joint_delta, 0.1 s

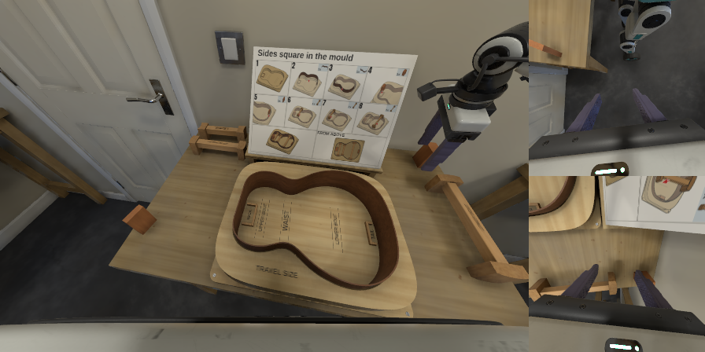R joints 120 59 -123 87 -88 84 -46, 514 -455 140, 9 -22 -97, 93 -32 16, 86. L joints 87 135 -80 130 -74 94 -89, 144 475 125, 2 -17 -98, -100 -10 0, 74. Torso joints 397. Base. Head 0 50. Camera 147 0 481, 64 0 -77, 0 -100 0

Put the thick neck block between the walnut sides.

R461479514367503463364500 L500499500500500500500500
